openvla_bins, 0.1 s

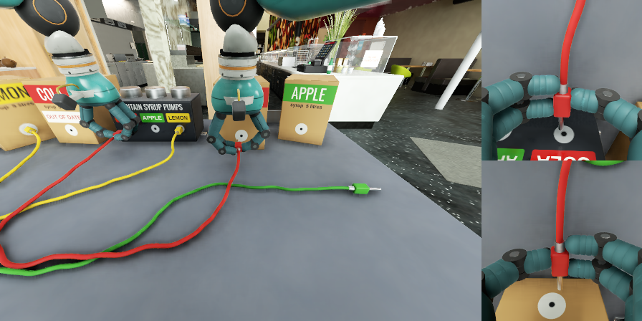R -7 -21 359, -1 79 61, -100 5 -8, 9, tips 0 -15 130, 12 11 130, -12 10 131. L -301 -55 412, 1 77 64, -100 0 2, 7, tips 0 14 129, 12 -9 129, -12 -12 131. Base. Head 0 32. Camera 957, 0 -85 -53

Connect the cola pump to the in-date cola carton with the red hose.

128 128 128 128 128 128 0 128 128 128 128 128 128 128 128 128 127 127 131 128 127 128 0 128 128 128 128 128 128 128 128 128 128 128 128 128 128
